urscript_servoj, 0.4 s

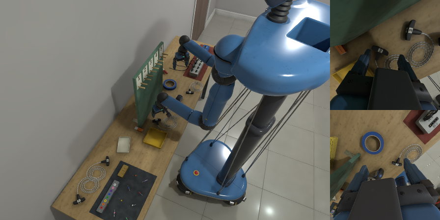R joints -7 26 80 0 -103 29, 593 -152 961, 5 1 -100, -37 -93 -3, 94. L joints 5 -4 95 6 -77 -23, 462 224 828, 24 -8 -97, -31 -95 0, 72. Torso joints 779. Base. Camera -205 912 2044, 42 -47 -78, -73 -68 3
servoj([-0.1215, 0.4482, 1.4033, 0.0025, -1.8012, 0.5061]) # right
rq_move(0) # right
servoj([0.0799, -0.0735, 1.6532, 0.1040, -1.3399, -0.4066]) # left
rq_move(59) # left
set_torso([0.779])
set_base([0.000, 0.000, 0.0000])

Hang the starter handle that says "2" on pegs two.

servoj([-0.1221, 0.4491, 1.4011, 0.0022, -1.8003, 0.5065]) # right
servoj([0.1412, -0.0474, 1.5311, 0.1600, -1.2717, -0.6487]) # left
rq_move(26) # left
set_base([0.000, 0.000, 0.0001])
